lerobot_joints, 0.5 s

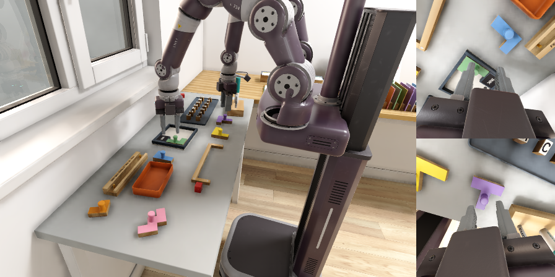R joints -2 21 26 126 0 7 -37, 327 -181 80, 0 0 -100, 63 -78 0, 37. L joints -7 28 27 97 1 28 128, 443 141 93, 1 -1 -100, 85 52 1, 38. Torso joints 692. Base. Camera 54 854 518, 28 -82 -50, -94 -34 3
{"right_j1.pos": -1.8, "right_j2.pos": 20.9, "right_j3.pos": 25.6, "right_j4.pos": 126.1, "right_j5.pos": -0.2, "right_j6.pos": 7.0, "right_j7.pos": -36.9, "right_grip.pos": 40, "left_j1.pos": -6.8, "left_j2.pos": 27.6, "left_j3.pos": 27.2, "left_j4.pos": 96.9, "left_j5.pos": 0.9, "left_j6.pos": 27.5, "left_j7.pos": 127.6, "left_grip.pos": 41, "t1.pos": 692.3, "forward.pos": 0.0, "left.pos": 0.0, "turn_left.pos": 0.0}

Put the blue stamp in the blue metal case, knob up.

{"right_j1.pos": -1.8, "right_j2.pos": 20.9, "right_j3.pos": 25.6, "right_j4.pos": 126.1, "right_j5.pos": -0.3, "right_j6.pos": 7.0, "right_j7.pos": -36.8, "right_grip.pos": 40, "left_j1.pos": 2.7, "left_j2.pos": 28.7, "left_j3.pos": 28.0, "left_j4.pos": 96.6, "left_j5.pos": 0.3, "left_j6.pos": 26.3, "left_j7.pos": 99.8, "left_grip.pos": 41, "t1.pos": 692.3, "forward.pos": 0.1, "left.pos": 0.0, "turn_left.pos": 0.0}
